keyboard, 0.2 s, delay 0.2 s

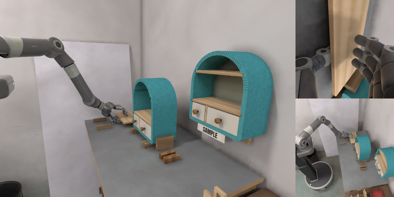R -196 423 1225, 75 56 35, 50 -83 24, 36, tips 0 -30 176, 30 29 178, 0 28 178, -30 28 178. Base. Camera 466, 0 22 98, 100 -1 0

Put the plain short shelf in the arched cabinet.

> x9 thumb 0 1 0 index 0 -3 0 middle 0 -3 0 ring 0 -3 0
